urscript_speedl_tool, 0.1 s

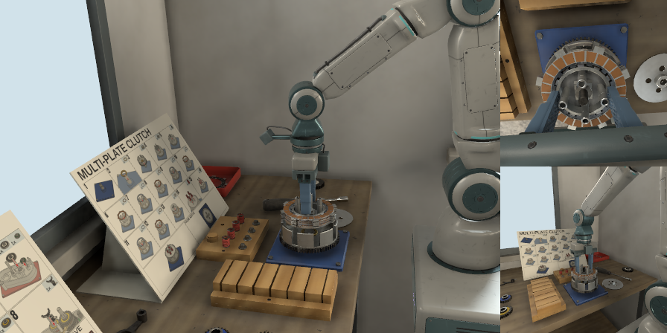R 100 465 997, 0 100 0, 25 0 97, 58. Base. Camera 1402, -2 35 94, 100 6 0

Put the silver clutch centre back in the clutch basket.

speedl(in_tool([0.000, 0.000, 0.000, 0.00, 0.00, 0.00]), a=5)
rq_move(139)
set_base([0.000, 0.000, 0.00])
